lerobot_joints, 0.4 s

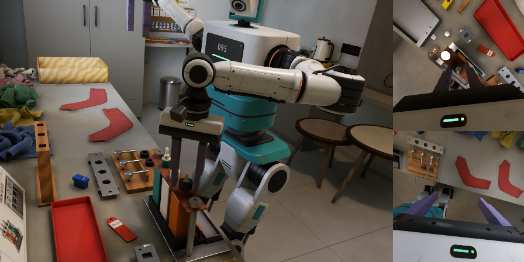R joints 147 57 -104 106 130 -113 53, 330 -283 1194, 0 0 -100, 0 -100 0, 128. L joints 98 60 -93 93 -86 93 -103, 485 358 955, 1 0 -100, 71 -71 0, 41. Torso joints 346. Base. Camera 845 884 1362, -53 -75 -40, -84 54 10
{"right_j1.pos": 146.6, "right_j2.pos": 57.0, "right_j3.pos": -104.5, "right_j4.pos": 105.9, "right_j5.pos": 129.6, "right_j6.pos": -113.3, "right_j7.pos": 53.4, "right_grip.pos": 100, "left_j1.pos": 98.1, "left_j2.pos": 60.3, "left_j3.pos": -93.2, "left_j4.pos": 92.5, "left_j5.pos": -86.0, "left_j6.pos": 93.4, "left_j7.pos": -102.7, "left_grip.pos": 32, "t1.pos": 346.1, "forward.pos": 0.0, "left.pos": 0.0, "turn_left.pos": 0.0}

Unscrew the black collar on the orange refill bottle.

{"right_j1.pos": 146.6, "right_j2.pos": 57.0, "right_j3.pos": -104.5, "right_j4.pos": 105.9, "right_j5.pos": 129.6, "right_j6.pos": -113.3, "right_j7.pos": 53.4, "right_grip.pos": 100, "left_j1.pos": 98.1, "left_j2.pos": 60.4, "left_j3.pos": -93.1, "left_j4.pos": 92.6, "left_j5.pos": -86.0, "left_j6.pos": 93.4, "left_j7.pos": -102.6, "left_grip.pos": 1, "t1.pos": 346.1, "forward.pos": 0.0, "left.pos": 0.0, "turn_left.pos": 0.0}
